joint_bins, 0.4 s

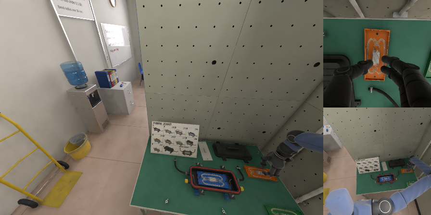R joints 84 70 -117 84 -58 1 -73, 652 -709 75, -1 0 -100, -100 3 1, 20, tips 0 -22 177, 15 21 178, -15 21 178. Torso joints 897. Base. Camera 143 2 930, 81 12 -57, 14 -99 -1

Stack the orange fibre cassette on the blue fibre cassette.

116 120 128 119 139 127 128 34 128 128 128 128 128 128 128 128 128 128 128 128 128
